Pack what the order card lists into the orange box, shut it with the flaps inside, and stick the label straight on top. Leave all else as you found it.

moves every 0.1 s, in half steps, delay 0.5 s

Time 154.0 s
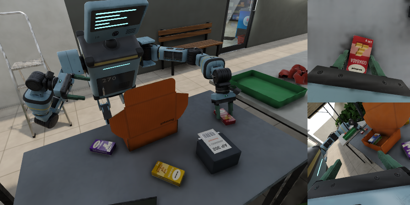C533 R414591430595528511499537407110e334644446 L587638426511592463404500472061e560588520

L500498500500500500497
L494484501500500500497
L486466502500500500497
L464448505
L440442510500498500497
L422446514500496500500e506470525
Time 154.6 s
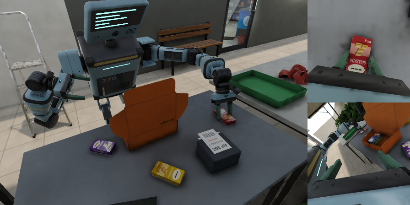C533 R414591430595528511499537407110e334644446 L586638426511592463404500472054e560588520

L412454516500496500500
L409458514501496498500
L406464509500494500500
L404466505500494500500
L402468504
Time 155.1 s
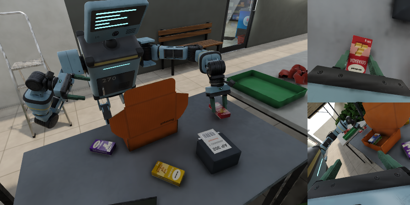C533 R414591430595528511500537407110e334644446 L576627427511592462404500471054e561584523

L402470501500496500500e489476472
L404472498e484474465
L401476495502496501500e480480457
L400478492502496501500e475478451
L401482485500496500500e466476442
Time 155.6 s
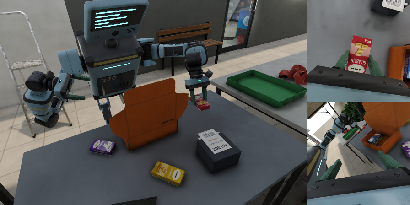C533 R414591430595528511500537407110e334644446 L550616430514592463406500466054e561578525

L403484479500496500500
L403490472500496500500
L407492464499496502500
L410500457499496502500
L414506448500496500500
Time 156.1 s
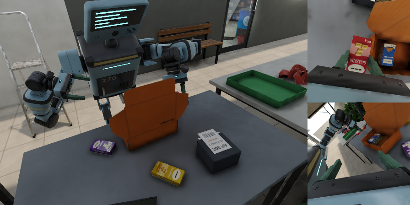C533 R414591430595528511499537407110e334644446 L523610429515592464407500463054e556572514

L417510440500496500500e423494429
L421516438500496500500e421500435
L429522441500496500500e424504445
L437528447499496502500e431514453
L457528465e455516471
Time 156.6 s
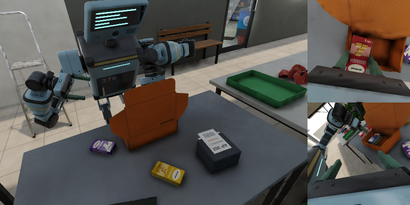C533 R414591430595528511499537407110e334644446 L497608419516592464409500459054e542568495

L477526480
L493514492
hold
L500500500
hold
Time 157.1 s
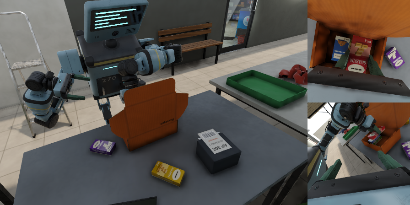C533 R414591430595528511499537407110e334644446 L477614403517592466411500455054e521569478

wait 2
L501512498
L502530497
L503550492
L503562492
L502564494
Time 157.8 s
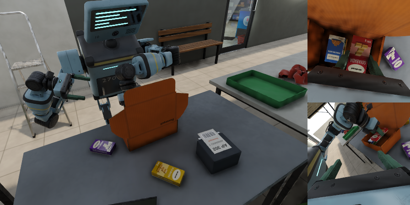C533 R414591430595528511499537407110e334644446 L475617401517592465411500455054e518571476

L500556497
L500542500
L499528502
hold
L499502502
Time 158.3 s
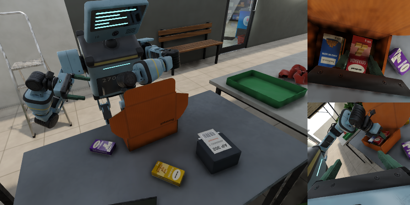C533 R414591430595528511499537407110e334644446 L476627400517592465411500455054e518576475

L500500500
hold
hold
hold
R500500500500500500466 L500500500500498500522
